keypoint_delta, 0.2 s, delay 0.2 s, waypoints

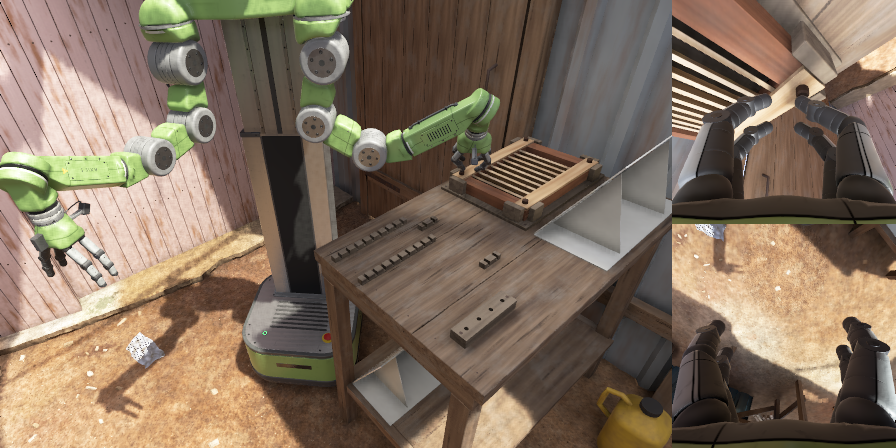R -626 602 697, 0 100 0, 96 0 -29, 126, tips 18 -74 147, 18 74 147, -18 74 147, -18 -74 147. L 370 633 1144, 11 88 46, -97 0 23, 25, tips 18 19 146, 18 -22 147, -18 -21 147, -18 21 147. Base. Camera 722, -4 59 81, 100 7 0

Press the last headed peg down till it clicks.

R504498500500500500500500500t500500500i500500500m500500500r500500500 L499460501465501507539499489t502523501i500486500m500486500r500514500 B499501500
